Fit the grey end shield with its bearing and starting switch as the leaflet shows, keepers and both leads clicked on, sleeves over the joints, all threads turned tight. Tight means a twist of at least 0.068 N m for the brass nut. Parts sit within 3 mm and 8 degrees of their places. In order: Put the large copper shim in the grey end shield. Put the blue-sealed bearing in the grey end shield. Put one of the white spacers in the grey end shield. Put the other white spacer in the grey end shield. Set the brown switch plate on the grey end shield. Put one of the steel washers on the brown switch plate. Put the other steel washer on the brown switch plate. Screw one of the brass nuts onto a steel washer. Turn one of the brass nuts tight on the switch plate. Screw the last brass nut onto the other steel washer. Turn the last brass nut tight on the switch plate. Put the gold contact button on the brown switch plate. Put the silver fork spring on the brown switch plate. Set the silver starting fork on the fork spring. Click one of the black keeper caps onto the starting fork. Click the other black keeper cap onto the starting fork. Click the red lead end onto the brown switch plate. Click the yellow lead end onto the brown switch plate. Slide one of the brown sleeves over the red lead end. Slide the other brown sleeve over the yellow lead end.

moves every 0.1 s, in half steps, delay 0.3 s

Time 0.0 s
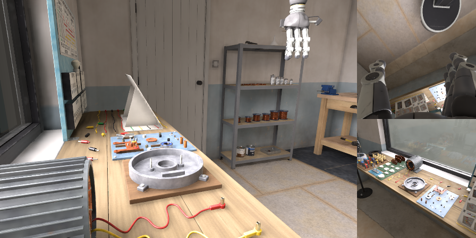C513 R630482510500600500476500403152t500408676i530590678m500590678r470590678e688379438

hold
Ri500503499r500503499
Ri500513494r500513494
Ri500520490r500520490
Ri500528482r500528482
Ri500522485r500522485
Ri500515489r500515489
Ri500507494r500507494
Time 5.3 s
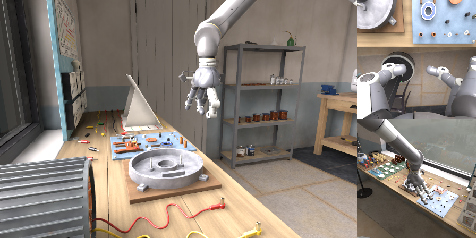C513 R515541450500600500474500597046t500464658i530625657m500533660r470625657e589407446

B558500500
B551500501
B542500501
B533500500
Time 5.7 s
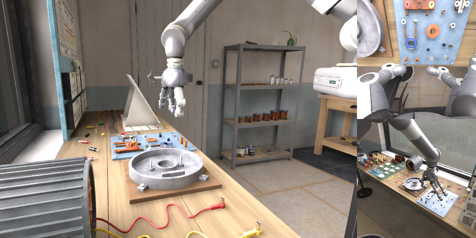C513 R491541456500600500474500597046t500464658i530625657m500533660r470625657e562407452

B522500500
B511500500
hold
hold
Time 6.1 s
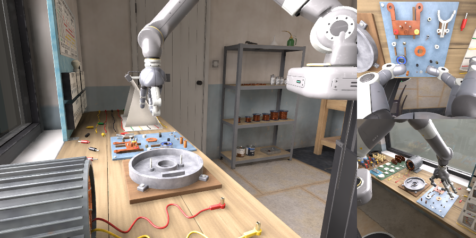C513 R474541460500600500474500597046t500464658i530625657m500533660r470625657e548407456

hold
hold
R501520502
R502540503500498500500
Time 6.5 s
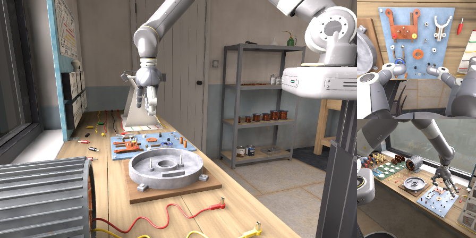C513 R473541460500600500474500597046t500464658i530625657m500533660r470625657e547407456

R502564506500496500500
R501578509500494500500
R503572508500494500500
R503554505
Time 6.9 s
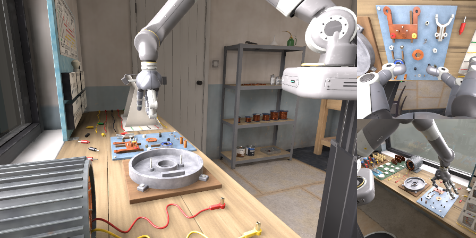C513 R473549461500600500472500596046t500464658i530625657m500533660r470625657e543411457

R502532503
R501516502
R500506500
hold
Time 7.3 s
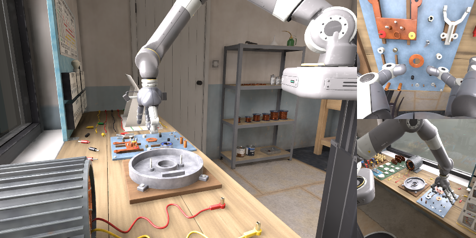C513 R473562462501600500470501595046t500464658i530625657m500533660r470625657e538419459

hold
hold
R500512500
R498524501
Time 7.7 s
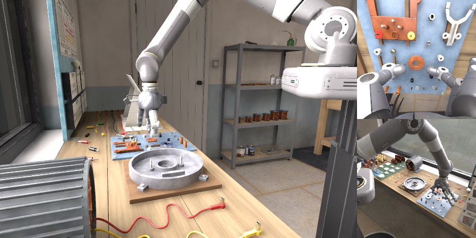C513 R473563462500600500470500595046t500464658i530625657m500533660r470625657e538419459

R498526501
R500520500
R502510499
hold
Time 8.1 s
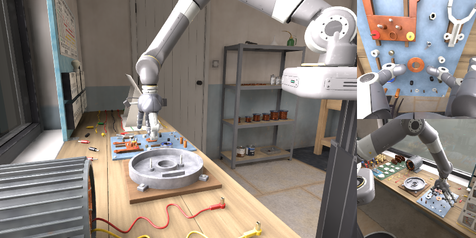C513 R473567462500600500470500595046t500464658i530625657m500533660r470625657e536422459

hold
Rt500503500m500495500
hold
Rt500503500m500495500
Rt500502500m500499500
